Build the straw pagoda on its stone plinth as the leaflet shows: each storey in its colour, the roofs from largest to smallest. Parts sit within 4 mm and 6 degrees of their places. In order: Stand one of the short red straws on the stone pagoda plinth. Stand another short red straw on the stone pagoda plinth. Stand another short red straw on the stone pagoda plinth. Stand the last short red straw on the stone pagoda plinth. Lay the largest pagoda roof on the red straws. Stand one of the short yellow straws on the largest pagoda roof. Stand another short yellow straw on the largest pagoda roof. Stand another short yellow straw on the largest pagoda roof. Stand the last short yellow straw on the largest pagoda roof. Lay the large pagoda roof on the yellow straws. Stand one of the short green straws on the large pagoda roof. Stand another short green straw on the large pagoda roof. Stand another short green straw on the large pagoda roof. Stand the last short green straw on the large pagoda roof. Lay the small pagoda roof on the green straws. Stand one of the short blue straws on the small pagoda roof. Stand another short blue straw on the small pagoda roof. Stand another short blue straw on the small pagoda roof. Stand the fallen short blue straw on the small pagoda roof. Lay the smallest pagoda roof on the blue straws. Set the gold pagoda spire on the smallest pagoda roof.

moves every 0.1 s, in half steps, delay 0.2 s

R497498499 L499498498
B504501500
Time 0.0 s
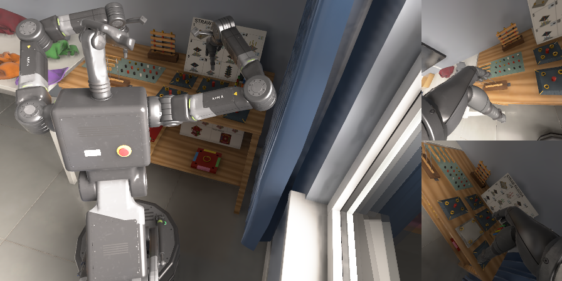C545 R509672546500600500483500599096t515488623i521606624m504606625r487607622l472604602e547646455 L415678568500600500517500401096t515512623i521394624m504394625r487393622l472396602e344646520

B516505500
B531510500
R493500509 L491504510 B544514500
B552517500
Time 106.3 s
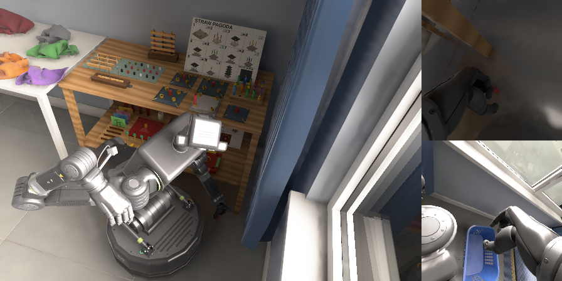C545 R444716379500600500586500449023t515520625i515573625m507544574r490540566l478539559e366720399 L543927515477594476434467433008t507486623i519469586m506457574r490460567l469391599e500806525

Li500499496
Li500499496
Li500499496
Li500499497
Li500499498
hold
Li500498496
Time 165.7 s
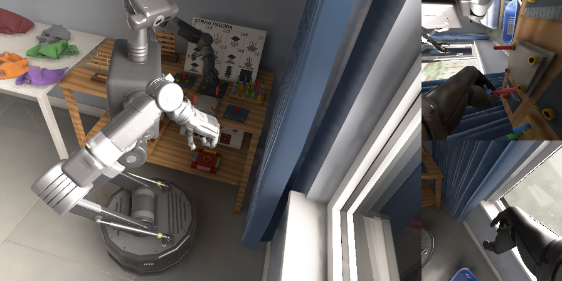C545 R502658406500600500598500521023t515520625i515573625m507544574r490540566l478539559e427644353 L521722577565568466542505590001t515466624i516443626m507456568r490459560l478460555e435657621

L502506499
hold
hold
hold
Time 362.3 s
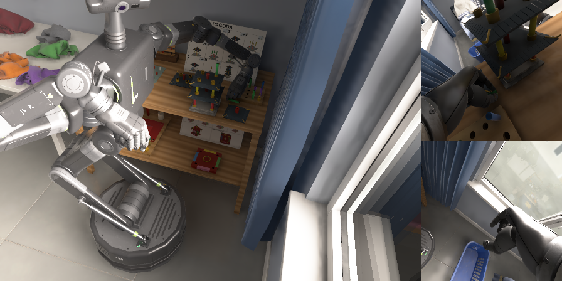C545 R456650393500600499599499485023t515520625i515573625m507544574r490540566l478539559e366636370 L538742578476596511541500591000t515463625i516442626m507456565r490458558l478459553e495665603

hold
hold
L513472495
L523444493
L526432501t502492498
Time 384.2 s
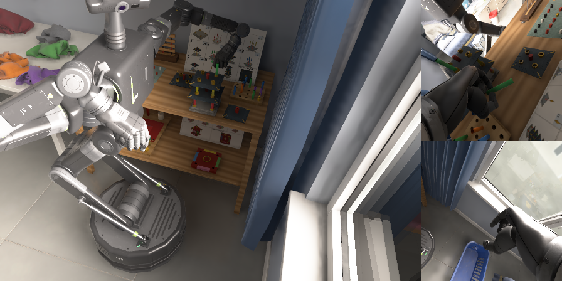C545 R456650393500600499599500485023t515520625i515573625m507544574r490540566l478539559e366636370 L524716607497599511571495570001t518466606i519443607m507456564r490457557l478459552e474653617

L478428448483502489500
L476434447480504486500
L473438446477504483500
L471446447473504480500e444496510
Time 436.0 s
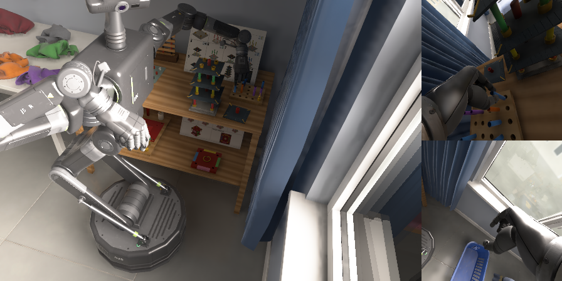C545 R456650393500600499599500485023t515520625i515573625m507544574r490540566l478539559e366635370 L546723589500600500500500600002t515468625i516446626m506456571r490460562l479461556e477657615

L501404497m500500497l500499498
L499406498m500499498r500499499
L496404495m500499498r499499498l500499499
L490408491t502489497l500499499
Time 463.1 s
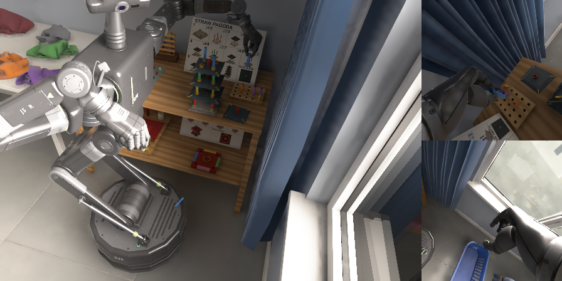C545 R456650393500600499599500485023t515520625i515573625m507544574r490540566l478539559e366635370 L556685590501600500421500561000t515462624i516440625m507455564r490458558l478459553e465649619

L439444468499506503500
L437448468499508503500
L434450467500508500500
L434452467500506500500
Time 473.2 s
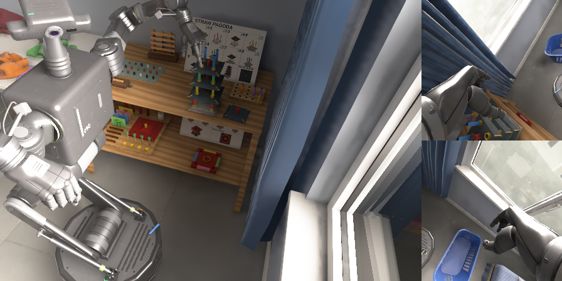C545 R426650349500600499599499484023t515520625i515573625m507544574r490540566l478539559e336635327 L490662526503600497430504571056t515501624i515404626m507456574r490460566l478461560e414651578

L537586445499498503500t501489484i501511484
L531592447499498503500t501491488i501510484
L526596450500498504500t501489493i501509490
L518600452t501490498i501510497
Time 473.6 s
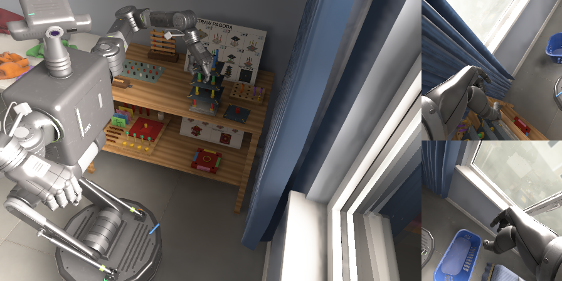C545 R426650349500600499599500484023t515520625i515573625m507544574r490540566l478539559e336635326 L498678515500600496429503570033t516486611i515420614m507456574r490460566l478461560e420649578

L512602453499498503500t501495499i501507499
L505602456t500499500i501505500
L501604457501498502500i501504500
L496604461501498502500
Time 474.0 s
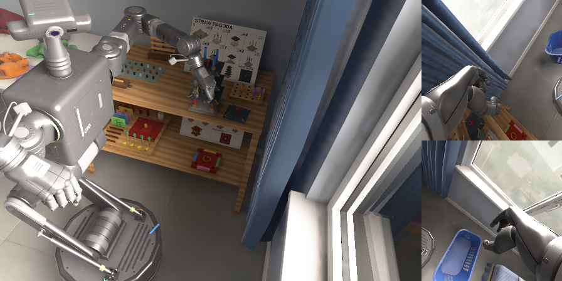C545 R426650349500600499599499484023t515520625i515573625m507544574r490540566l478539559e336635327 L501699506497600496428501569018t517476607i517430608m507456574r490460566l478461560e428649577

L492602462499498503500t500497500i500502500
L488602464499496503500t500498500
L485602467t500497499i500503499l500500499
L482600468500498500500i499500500l501500500
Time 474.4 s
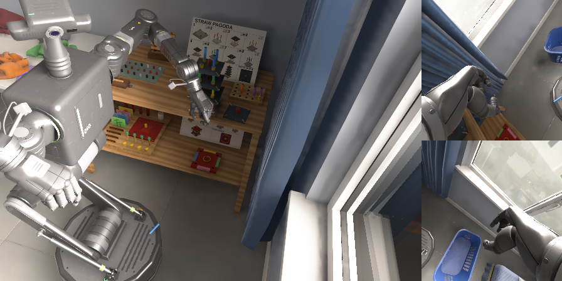C545 R426650349500600499599499484023t515520625i515573625m507544574r490540566l478539559e336635327 L500721497495600496427500568016t517476607i518433608m507456574r490460566l478461560e437651575

L480598469498498501500i500502499
L479596472499498503500t501499500i500499500e545534479
L477592474501496502500
L475594473500496500500
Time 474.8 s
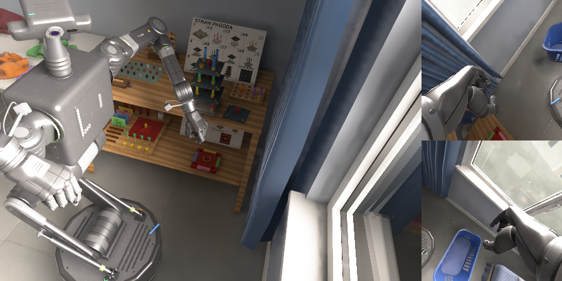C545 R426650349500600499599499484023t515520625i515573625m507544574r490540566l478539559e336635327 L495742491494600494426499567013t517473606i518435607m507456574r490460566l479461559e447657572

L468600472
L468600472498498501500
L466602472498496501500
L466598472
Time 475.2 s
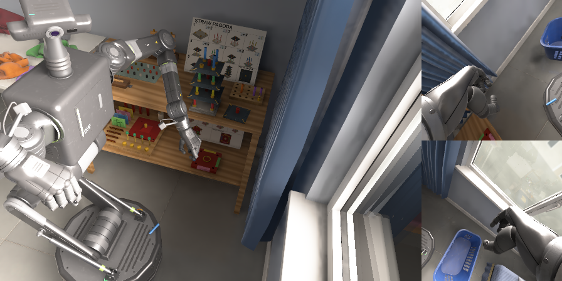C545 R426650349500600499599499484023t515520625i515573625m507544574r490540566l478539559e336636327 L489763485493600494425498566013t518473606i518434607m507456574r490460566l479461559e454668566

L462600472500496500500
L460598472500496500500e490578463
L458600473498496501500
L458596473498496501500
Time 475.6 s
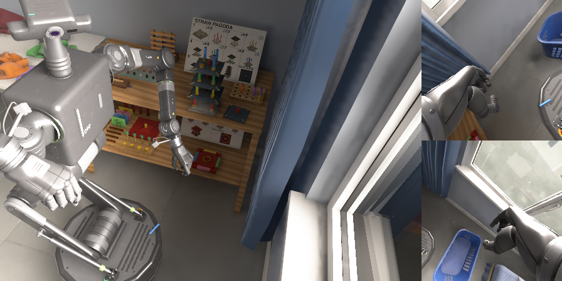C545 R426650349500600499599499484023t515520625i515573625m507544574r490540566l478539559e336636327 L481784479492599493423498564013t518473606i518434607m507456574r490460566l479461559e455685559

L455596472498496501500
L453594473498496501500
L451594472498496501500
L451592472497496499500e445570446
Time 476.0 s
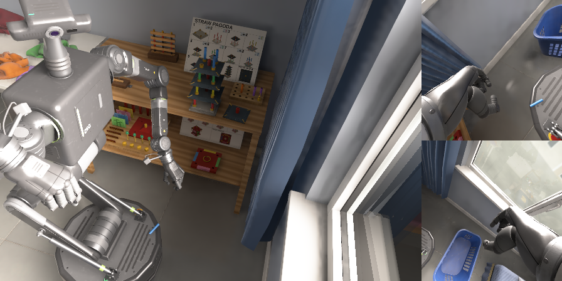C545 R426651349500600499599499484023t515520625i515573625m507544574r490540566l478539559e336635327 L472804473492599492421499561013t518473606i518434607m507456574r490460566l479461559e450701551

L453590471497496499500e439566442
L456582474497496499500e438558442
L457570478498496501500e439548446
L468550482
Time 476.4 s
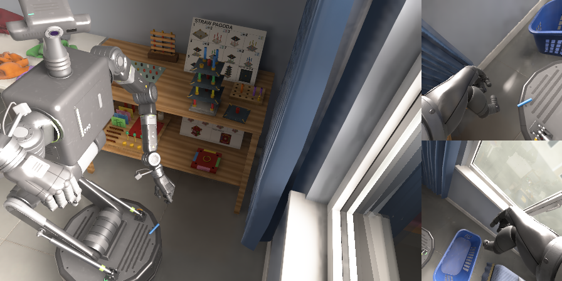C545 R426651349500600499599499484023t515520625i515573625m507544574r490540566l478539559e336635327 L461824467492599490419499559013t518473606i518434607m507456574r490460566l479461559e438716540

L478534487500498500500
L492516495
hold
hold
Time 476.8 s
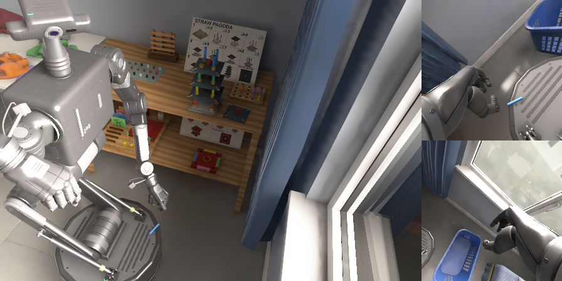C545 R426651349500600499599499484023t515520625i515573625m507544574r490540566l478539559e336635327 L455834463492599489418500558013t518473606i518434607m507456574r490460566l479461559e428724530

hold
hold
hold
L501500502
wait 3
R503502501 L500504500e487506500
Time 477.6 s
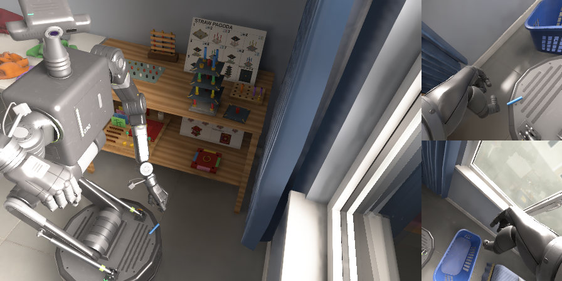C545 R426651349500600499599499484023t515520625i515573625m507544574r490540566l478539559e336635327 L455834464492599489418500558013t518473606i518434607m507456574r490460566l479461559e427725529

R504512500e496512506 L500514500e469520497
R504528500e495524510 L498528501e456536495
R504542500501500502500e496536512 L499542503e452548491
R505552502e494546513 L498554501e452554480
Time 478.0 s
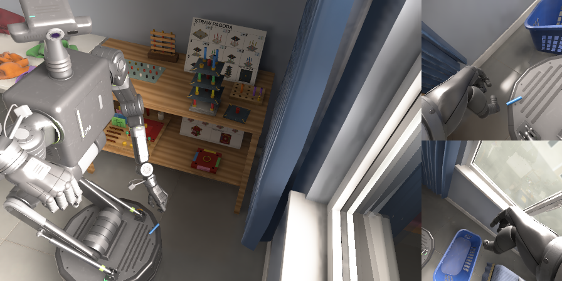C545 R426653349500600499599499484023t515520625i515573625m507544574r490540566l478539559e336636327 L455836463492599489418500558013t518473606i518434607m507456574r490460566l479461559e424726529

R504552500e496550512 L498554501501500502500e461554481
R504548500e496550512 L498548501e472548487
R504544500e500550511 L500542500e483546494
R503540503e500550511 L501542502e486544497
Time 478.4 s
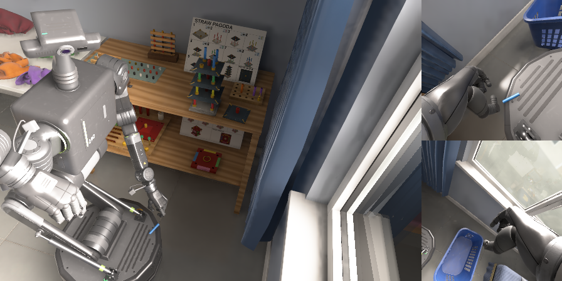C545 R426663349500600500599500484023t515520625i515573625m507544574r490540566l478539559e335645329 L454847464491599489418499558013t518473606i518434607m507456574r490460566l479461559e415737525

R503538503e502550510 L503540501e489544498
R503540501e502552510 L500542500e488544496
R503542501e502554510 L500542500e490544495
R503540501e504552509 L502540499e490542497
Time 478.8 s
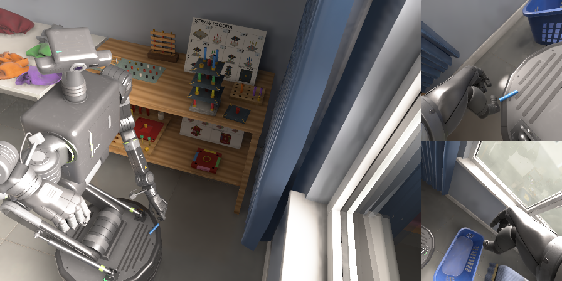C545 R426673349500600500599500484023t515520625i515573625m507544574r490540566l478539559e335655331 L454856464491599489418499558013t518473606i518434607m507456574r490460566l479461559e413746524

R501538502e504554509 L504538500e491542499
R501532502e504554511 L504532500e493540503
R499522503e505550509 L506524500499500498500e493536509
R498506501e504530505 L506508500e492520507
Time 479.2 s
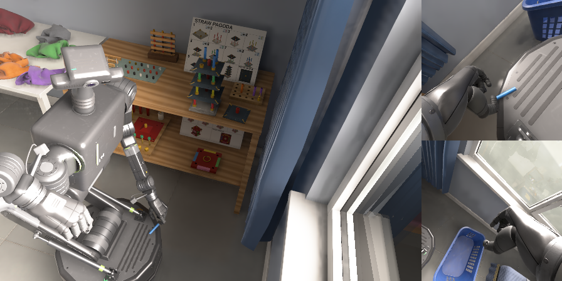C545 R426681349500600500599500484023t515520625i515573625m507544574r490540566l478539559e336667333 L454865464491599489418499558013t518473606i518434607m507456574r490460566l479461559e411755523

R499498503500500500500 L504500500e494506500
R501498502 Le496498495
hold
hold
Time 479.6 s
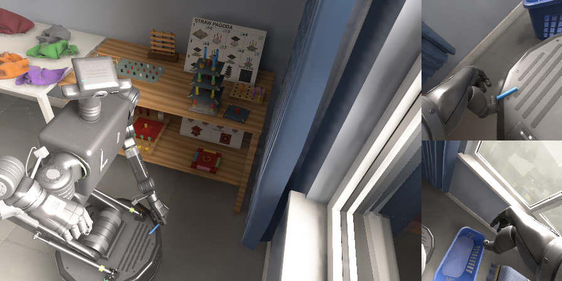C545 R426683349500600500599500484023t515520625i515573625m507544574r490540566l478539559e337673334 L455866464492599489418500558013t518473606i518434607m507456574r490460566l479461559e410760525

L500522500496498501500
L500540500493496505500
L497544499
L500538500
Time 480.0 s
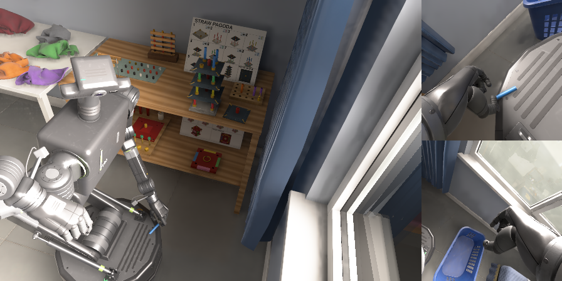C545 R426683349500600500599500484023t515520625i515573625m507544574r490540566l478539559e337673334 L455869464491599487418500557013t518473606i518434607m507456574r490460566l479461559e410761523

L500528500
L500518500
L500512500
hold
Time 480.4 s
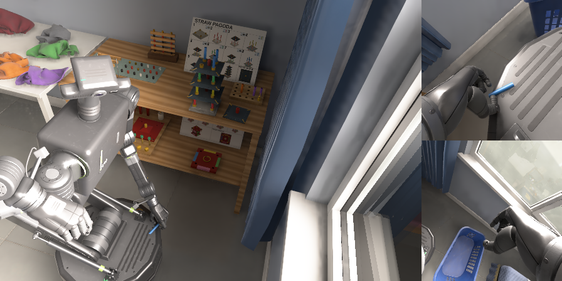C545 R426683349500600500599500484023t515520625i515573625m507544574r490540566l478539559e337673334 L455876463490598486417500556013t518473606i518434607m507456574r490460566l479461559e412764515

L501504502
L500502500498500501500
hold
hold
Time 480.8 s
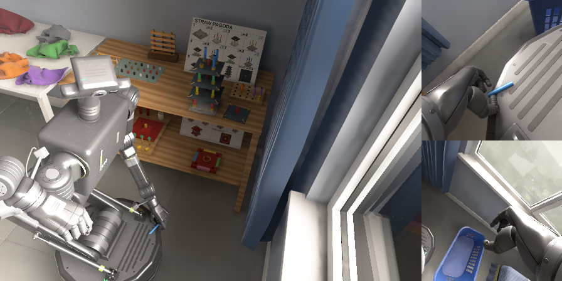C545 R426683349500600500599500484023t515520625i515573625m507544574r490540566l478539559e337673334 L455878463490599486417500556013t518473606i518434607m507456574r490460566l479461559e412764513

hold
hold
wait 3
L501496502494500507500
L501492504488500513500
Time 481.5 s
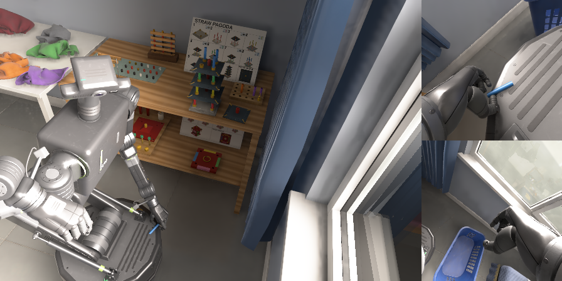C545 R426683349500600500599500484023t515520625i515573625m507544574r490540566l478539559e337673334 L455878463490598485417500556013t518473606i518434607m507456574r490460566l479461559e412764513

L505490507481498518500
L503492507478498521500
L503494507480500520500
L503498507485500516500
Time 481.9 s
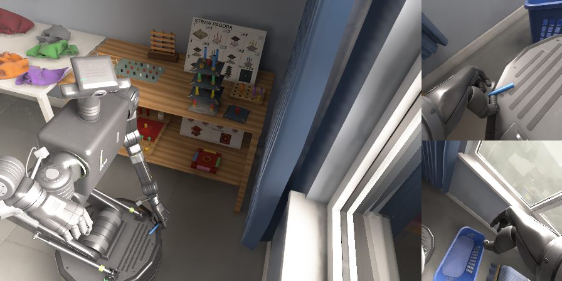C545 R426683349500600500599500484023t515520625i515573625m507544574r490540566l478539559e337673334 L455876464481595476417498556013t518473606i518434607m507456574r490460566l479461559e418764518

hold
L501498502497500503500
hold
hold
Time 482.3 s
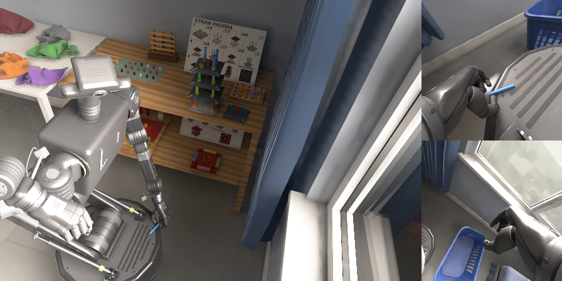C545 R426683349500600500599500484023t515520625i515573625m507544574r490540566l478539559e337673334 L454876464473591467417495556013t518473606i518434607m507456574r490460566l479461559e427763521

Li500499501
Lt500502504i499496506
Lt500512514i497484515
Lt500525518i497470516
Lt499531513i499468509
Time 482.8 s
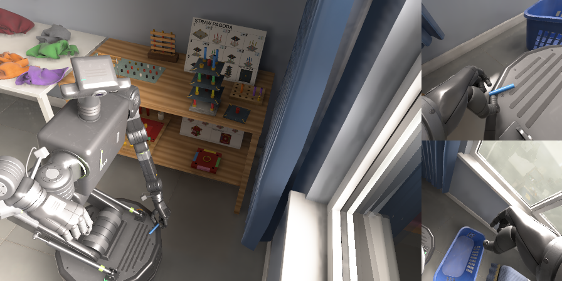C545 R426683349500600500599500484023t515520625i515573625m507544574r490540566l478539559e337673334 L454875464473590467417495556016t518474609i517431612m507456574r490460566l479461559e427763522

Lt499526504
Lt498514499i501491499
L500500500t498507498
hold
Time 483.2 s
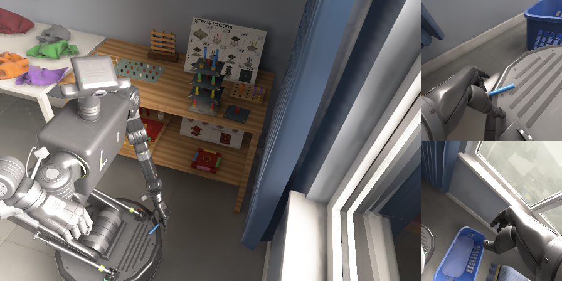C545 R426683349500600500599500484023t515520625i515573625m507544574r490540566l478539559e337673334 L454875464473590467417495556067t517508624i515396624m507456574r490460566l479461559e427763522

Lt499497501i500502501
Li500505501
hold
Lt500495500i500506500
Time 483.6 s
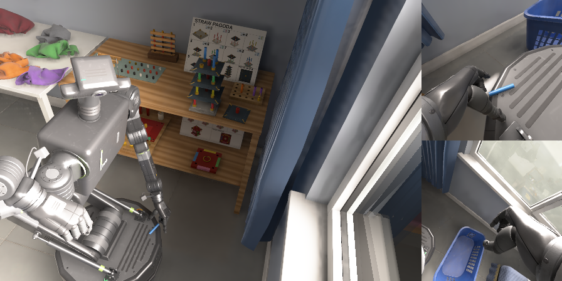C545 R426683349500600500599500484023t515520625i515573625m507544574r490540566l478539559e337673334 L454875464473590467417495556069t515510624i515396624m507456574r490460566l479461559e427763522

Li500506500
Lt500496500i500506500
Lt500496500i500506500
Lt500495500i500506500
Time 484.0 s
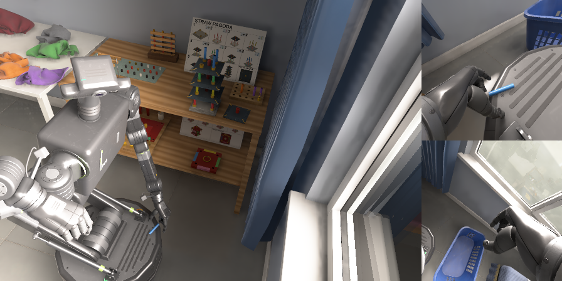C545 R426683349500600500599500484023t515520625i515573625m507544574r490540566l478539559e337673334 L454875464473590467417495556058t515504624i515405625m507456574r490460566l479461559e427763522

Li500506500
Lt500496500i500506500
Lt500495500i500506500
Lt500495500i500506500
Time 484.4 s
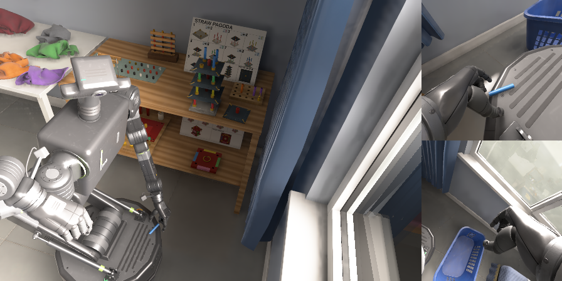C545 R426683349500600500599500484023t515520625i515573625m507544574r490540566l478539559e337673334 L454875464473590467417495556050t515499624i515413625m507456574r490460566l479461559e427763522

Lt500495500i500505500
Lt499495500i500505500
Lt499495500i500505500
Lt499495500i500505500
Lt499495500i500505500
Lt499495500i500505500
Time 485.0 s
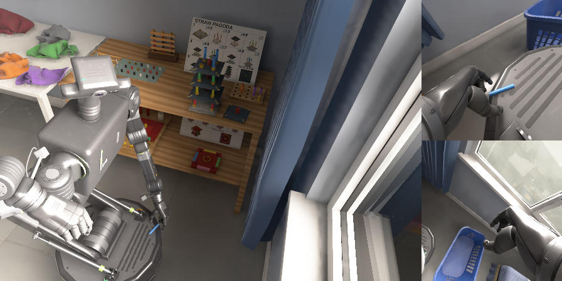C545 R426683349500600500599500484023t515520625i515573625m507544574r490540566l478539559e337673334 L454875464473590467417495556040t516493624i515420625m507456574r490460566l479461559e427763522

Lt499495500i501500500
Lt499495500i500499500
Lt499495500
Lt499495500
Lt499495500
Lt499495500
hold
Lt499495500
hold
hold
Lt499495500
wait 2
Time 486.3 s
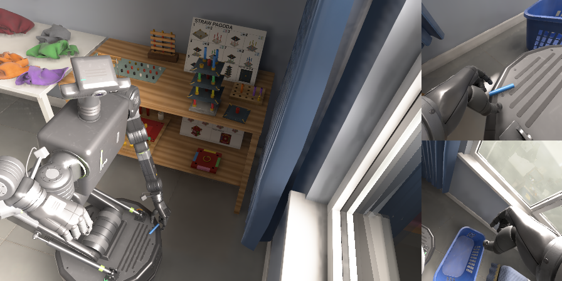C545 R426683349500600500599500484023t515520625i515573625m507544574r490540566l478539559e337673334 L454875465472590467417495556035t516488625i515420625m507456574r490460566l479461559e427763522

Lt499500500
Lt499495500i500505500m500500499r500500499l500500499
Lt499498500i500502500m500500501r500500501l500501500
Lt499495500i500505500l500500501
Li500505500r500500501l500500501
hold
Li501500500
hold
Lt499499500i501503500
Lt499494499i500508499m500500498r500500498l500500498
Lt499495500i500501500m499500500r500500499l500500499
hold
Lt498495500i500499500m500500501r500500501
hold
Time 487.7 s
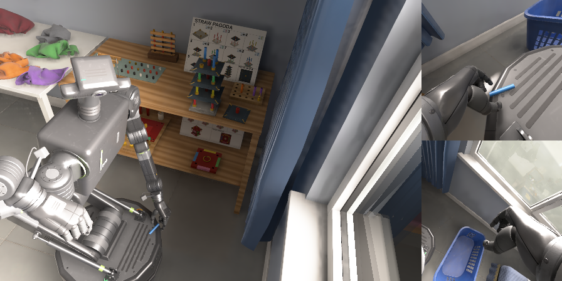C545 R426683349500600500599500484023t515520625i515573625m507544574r490540566l478539559e337673334 L455875465472590467417495556031t517484625i515422625m506456574r490460565l478461559e427763522

Lt498495500
hold
Lt498495499
Lt498494499
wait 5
Lt498497500i500503500
Lt499493499i501507500m500500497r500500498l501500499
Lt498495500i500505500m500501500r501500500l501500501
Li501500500m500500501r500500501
Lt498496500i500499500m500500501r500500501l500500501
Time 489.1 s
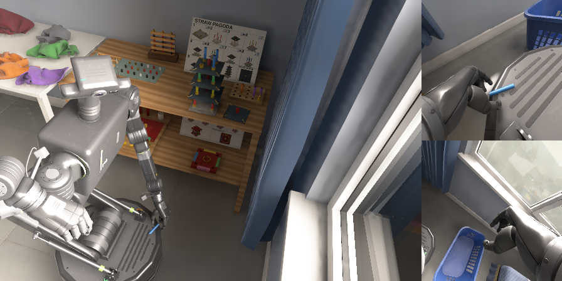C545 R426683349500600500599500484023t515520625i515573625m507544574r490540566l478539559e337673334 L454875465472590467417495556026t517480625i515421626m506456573r490460565l479461559e427763522

Lt498495500
hold
Lt498494500
Lt498494499
Lt498493499
Lt498493499
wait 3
Lt498494499
Lt498494499
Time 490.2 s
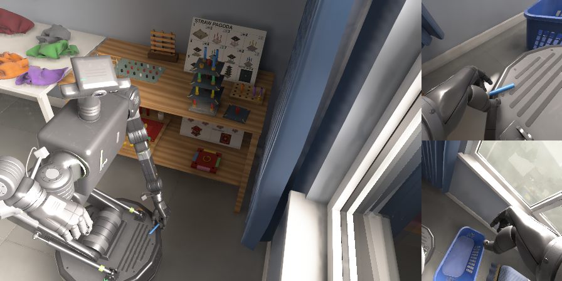C545 R426683349500600500599500484023t515520625i515573625m507544574r490540566l478539559e337673334 L454875465472590467417495556023t517476625i515420626m506456574r490460566l479461560e427763523

Lt498495499i500504500r500500499l500500499
Lt499492498i501508499m500500497r500500497l500500498
Lt498497500i500503500m500500501r499500500l501500500
Lt498496500i501500500m500500501r500500501l500500501
Li500499500
Lt498496500
Lt498496500
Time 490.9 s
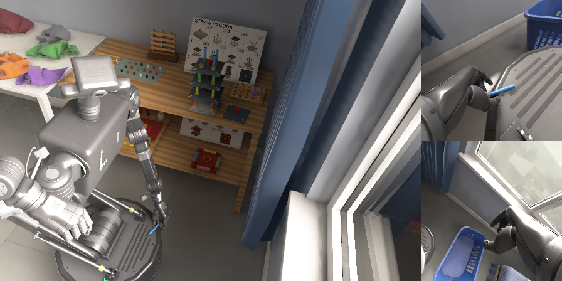C545 R426683349500600500599500484023t515520625i515573625m507544574r490540566l478539559e337673334 L455875465472590467417495556018t517472625i515421626m506456574r490460566l479461559e427763522

Lt498496500
Lt498495499
Lt497494499
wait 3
Lt497494499
hold
hold
Lt497493499
hold
hold
Lt497492499
hold
Lt497491499
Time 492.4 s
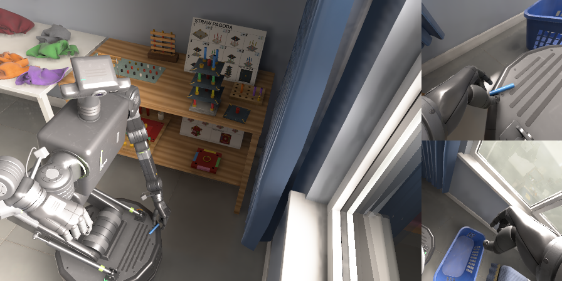C545 R426683349500600500599500484023t515520625i515573625m507544574r490540566l478539559e337673334 L454875465472590468417494556016t517469626i515420625m506456574r490460566l478461560e427763523

Lt497490498
Lt497489498
Lt498489497i501504500
Lt498485495i501509499m500500497r500500498l501499498
Lt498487496i501509499r500500497
Lm500500497r500500497l501500497
Lt499505502i500501501m500500502r500500502l500501501
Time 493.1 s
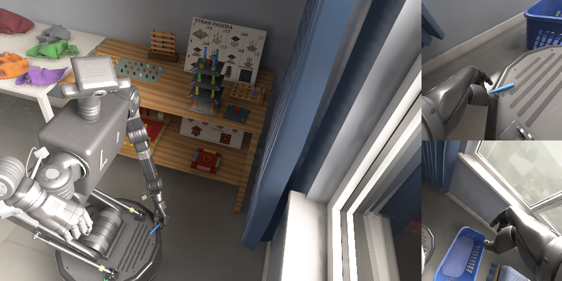C545 R426683349500600500599500484023t515520625i515573625m507544574r490540566l478539559e337673334 L455875465472590467417495556005t517460624i515423625m506456574r490460566l479461559e427763523

Lt499503502i500504500
Ll500500502
Li500505500
hold
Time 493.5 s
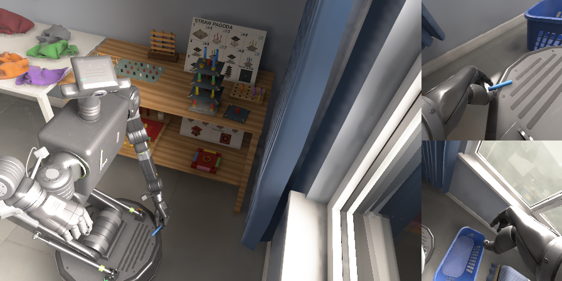C545 R426683349500600500599500484023t515520625i515573625m507544574r490540566l478539559e337673334 L455875464473590467417496556000t516455623i515425625m506456573r490460565l479461559e427763522

Li500505500
Li500506500
Li500506500
Li500507499
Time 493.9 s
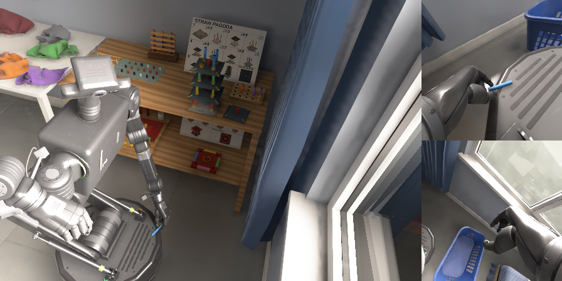C545 R426683349500600500599500484023t515520625i515573625m507544574r490540566l478539559e337673334 L455875464473590467417496556000t515455624i515427626m506456574r490460566l479461559e427763522

Li501508499
Lt500501500
hold
hold
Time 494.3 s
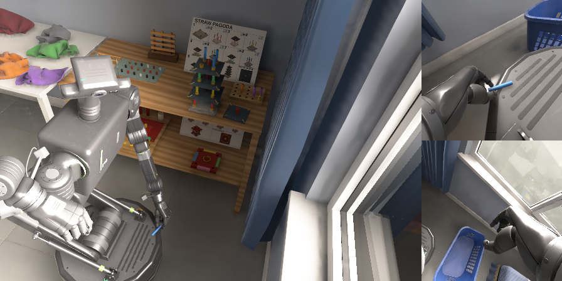C545 R426683349500600500599500484023t515520625i515573625m507544574r490540566l478539559e337673334 L455875464473590466417496556000t515456624i515428626m506456574r490460566l479461559e427763522

Li500508499
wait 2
Li501509499
L493506503
hold
